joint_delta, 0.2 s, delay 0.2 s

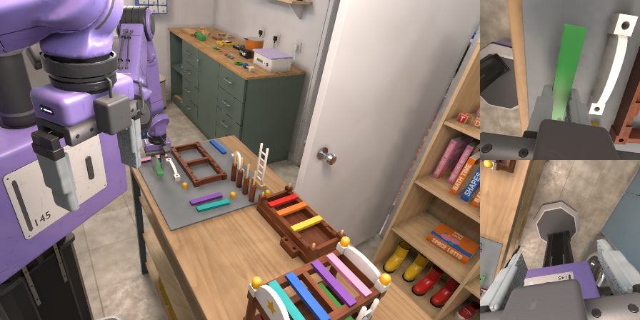R joints 154 31 74 97 98 130 -162, 347 -90 544, 0 0 -100, 0 -100 0, 94. L joints 28 143 55 130 132 8 -115, -52 505 65, 0 0 -100, 66 75 0, 21. Torso joints 805. Base. Camera 624 -317 793, -32 78 -54, 90 43 10

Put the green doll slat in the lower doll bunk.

R500502500502500499501500 L267478811582512464609491 B500500500
